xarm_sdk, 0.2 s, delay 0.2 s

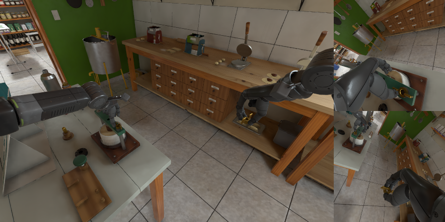R 421 -296 345, 0 0 -100, 93 37 0, 14, tips 15 30 124, 25 59 125, 7 60 125, -10 43 56, -22 42 51. L 646 178 188, -1 0 -100, -100 1 1, 56, tips 16 -9 125, 24 -79 125, 6 -80 125, -10 -41 66, -21 -39 60. Base. Camera 80 -9 664, 78 -8 -62, -10 -99 0
right.set_servo_cartesian([420.8, -296.3, 345.2, 179.9, 0.1, 111.5])
right.set_gripper_position(125)
right.move_thumb(15.0, 30.3, 124.3)
right.move_index(24.5, 58.7, 125.3)
right.move_middle(6.6, 60.1, 124.9)
right.move_ring(-9.9, 43.1, 55.7)
right.move_little(-21.9, 41.9, 50.7)
left.set_servo_cartesian([646.2, 177.5, 187.8, 179.4, 0.1, -90.6])
left.set_gripper_position(495)
left.move_thumb(15.6, -8.6, 124.6)
left.move_index(24.0, -79.5, 125.4)
left.move_middle(6.3, -79.6, 125.3)
left.move_ring(-9.8, -40.5, 65.7)
left.move_little(-21.0, -39.1, 59.6)
base.move(0.0, 0.0, 0.0)

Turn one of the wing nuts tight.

right.set_servo_cartesian([421.1, -296.6, 345.1, 179.9, 0.0, 111.5])
right.set_gripper_position(0)
right.move_thumb(16.2, 41.0, 121.4)
right.move_index(23.6, 54.5, 124.0)
right.move_middle(5.8, 54.3, 122.2)
right.move_ring(-10.0, 43.4, 55.5)
right.move_little(-21.1, 41.1, 51.4)
left.set_servo_cartesian([635.2, 135.1, 188.0, 180.0, 0.1, -88.9])
left.set_gripper_position(423)
left.move_thumb(14.4, -17.1, 124.2)
left.move_index(23.9, -79.5, 125.4)
left.move_little(-20.7, -39.1, 59.7)
base.move(0.0, 0.1, 0.0)
